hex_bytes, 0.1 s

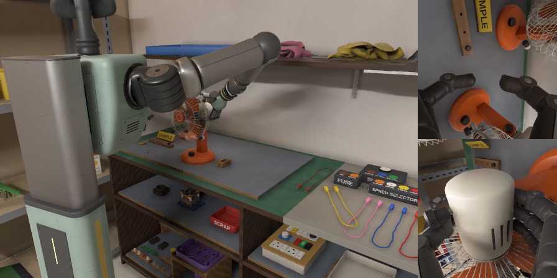R -36 348 1464, -66 59 47, 44 81 -40, 67, tips 0 -47 144, 23 36 146, 0 37 146, -23 38 146. L -272 377 1557, 34 76 56, 63 -62 46, 27, tips 0 24 129, 23 -103 129, 0 -22 130, -23 -103 129. Base. Camera 1369, -1 31 95, 100 2 0

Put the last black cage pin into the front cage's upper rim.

80080080080080080097380080080080080080080080080080080080084F7F888F8FE7C376AC8B800800800800800800800800800800800800800800800
